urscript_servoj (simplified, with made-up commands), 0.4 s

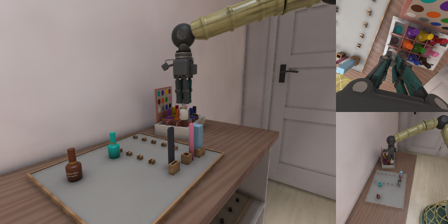R joints 154 55 16 97 -60 -74 16, 694 -550 156, 0 0 -100, 0 -100 0, 12. Torso joints 479. Camera 433 110 256, 44 -87 -21, -90 -44 -3
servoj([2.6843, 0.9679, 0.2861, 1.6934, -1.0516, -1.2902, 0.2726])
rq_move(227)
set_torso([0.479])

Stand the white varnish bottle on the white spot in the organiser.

servoj([2.6783, 0.9664, 0.2814, 1.6963, -1.0562, -1.2794, 0.2749])
rq_move(255)
